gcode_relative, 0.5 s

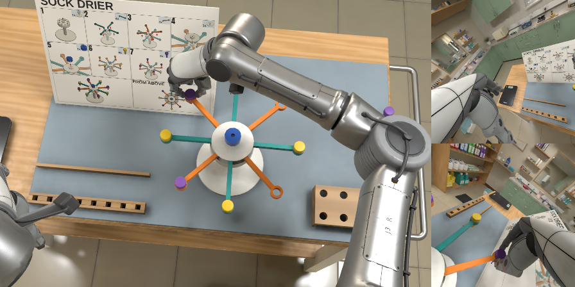R 669 -436 183, -1 0 -100, 66 75 0, 10, tips 15 30 134, 17 65 136, 7 49 67, -11 46 60. L 559 -50 482, 0 0 -100, -100 0 0, 104, tips 9 10 133, 25 -112 135, 6 -113 135, -11 -113 131. Base. Camera 258 -165 1165, 27 -23 -94, -64 -77 1

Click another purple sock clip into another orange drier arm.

T1 G91 G1 X-0.3 Y0.0 Z-1.3 A0.0 B0.0 C0.0 S12.0
T1 M100 (thumb) -1.9 -19.6 5.2
T1 M100 (index) -2.5 17.7 6.4
